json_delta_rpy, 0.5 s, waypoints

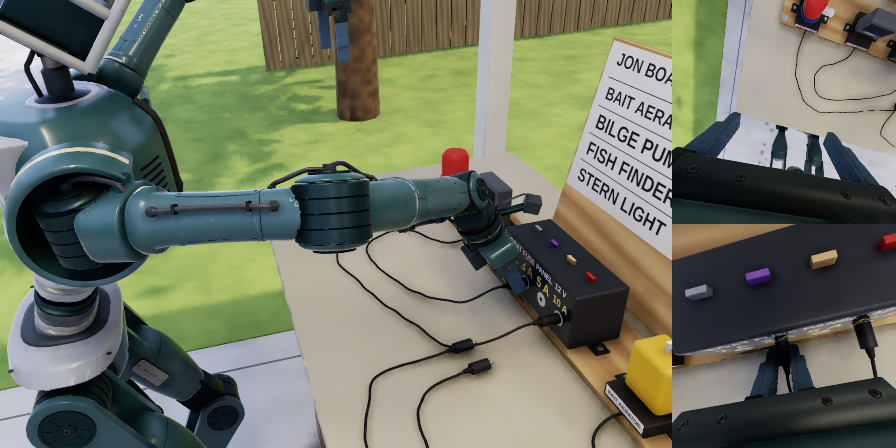R 664 -222 897, 48 -3 -88, -6 -100 0, 16. L 499 208 1213, 0 0 -100, 0 -100 0, 110. Base. Camera 186 -929 1496, 21 84 -50, 96 -28 -7

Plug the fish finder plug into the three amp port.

{"right": {"position": {"x": -1.4, "y": -0.1, "z": 0.9}, "rotation": {"roll": 0.1, "pitch": -1.1, "yaw": 0.0}, "grip": 0.00}, "left": {"position": {"x": 1.8, "y": -0.1, "z": -0.9}, "rotation": {"roll": 0.0, "pitch": 0.1, "yaw": 0.0}}, "base": {"forward": 0.2, "left": 0.0, "turn_left": 0.0}}
